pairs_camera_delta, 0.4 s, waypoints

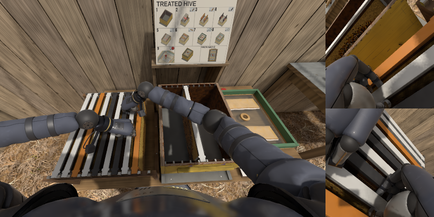R -179 26 676, -1 46 89, -100 4 -3, 12, tips 15 28 124, 15 66 125, 7 43 74, -10 40 66, -22 39 60. L -171 139 596, 0 46 89, -100 4 -2, 12, tips 14 -27 124, 15 -65 125, 6 -43 74, -10 -40 66, -22 -39 60. Base. Head 0 54. Camera 803, 0 -58 -81

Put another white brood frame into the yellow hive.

R: position x=+1 y=+2 z=+2 rotation rx=-0.4 ry=+0.7 rz=+0.2 grip=-12 thumb thumb_x=+1 thumb_y=+15 thumb_z=-4 index index_x=+2 index_y=-17 index_z=-5 middle middle_x=+0 middle_y=+1 middle_z=-1 ring ring_x=+0 ring_y=+0 ring_z=-1 little little_x=+1 little_y=+0 little_z=-1 | L: position x=+0 y=+2 z=+2 rotation rx=-0.3 ry=-0.3 rz=-0.2 grip=-12 thumb thumb_x=+3 thumb_y=-32 thumb_z=-13 index index_x=+5 index_y=+31 index_z=-14 middle middle_x=+0 middle_y=+0 middle_z=-3 ring ring_x=+0 ring_y=+0 ring_z=-3 little little_x=+1 little_y=+0 little_z=-3
